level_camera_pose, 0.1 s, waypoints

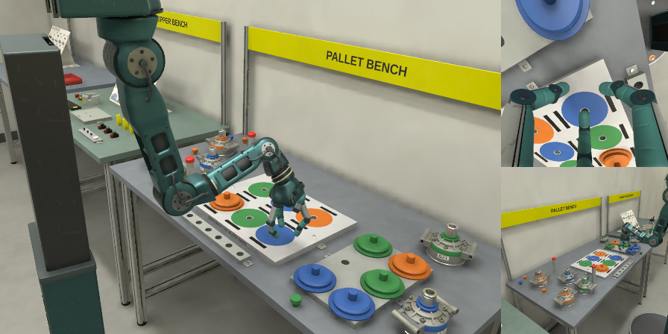R 113 687 1097, 0 100 1, -95 0 31, 50, tips 0 -34 152, 29 16 152, -29 17 152. Base. Camera 764, 1 41 91, 100 -2 0
R528672524500600501405500531050t500500500i500500500m500500500 B500500500

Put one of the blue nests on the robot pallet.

R536672512500600500404500529050m500500501
